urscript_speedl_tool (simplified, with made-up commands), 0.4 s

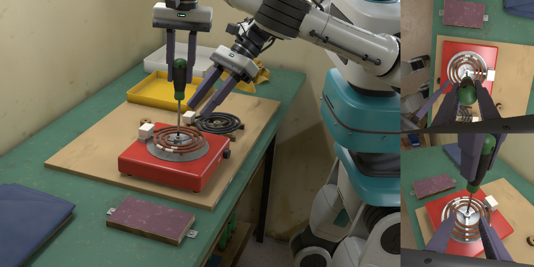R 20 548 1190, -59 70 -39, -55 0 84, 50. L -29 455 1160, -2 100 -2, -99 -2 12, 33. Base. Camera 714, 2 46 89, 100 -4 0

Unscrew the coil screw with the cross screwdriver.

right: speedl(in_tool([0.000, 0.000, 0.000, 0.00, 0.00, 0.00]), a=5)
right: rq_move(155)
left: speedl(in_tool([0.000, -0.002, -0.001, 0.07, 0.03, -2.23]), a=5)
left: rq_move(255)
set_base([0.000, 0.000, 0.000])
